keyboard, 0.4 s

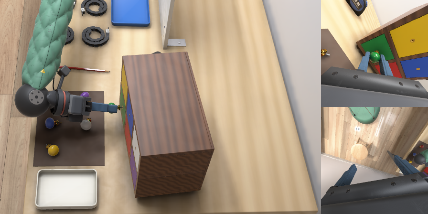R -582 822 759, 0 100 0, 79 0 61, 110. L -16 1150 851, 94 31 17, 35 -73 -59, 28. Camera 1222, 8 80 60, 99 -10 0

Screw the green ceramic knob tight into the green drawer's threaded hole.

L> d1 i47 e16 j9 x3
